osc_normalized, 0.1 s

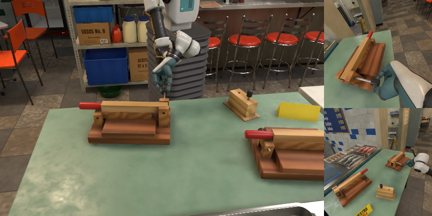R 550 -354 938, 73 -13 -67, -42 -86 -30, 6, tips 15 33 124, 15 62 125, 7 46 63, -10 43 55, -22 42 51. Base. Camera 1381 -745 1479, -75 34 -57, 41 91 0

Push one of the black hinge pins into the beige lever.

[0.027, -0.017, -0.001, 0.000, 0.000, 0.000, 1.00, 0.000, 0.000, 0.000, 0.000, 0.000, 0.000, 0.000, 0.000, 0.000, 0.000, 0.000, 0.000, 0.000, 0.000, 0.000, 0.000, 0.000, 0.000]
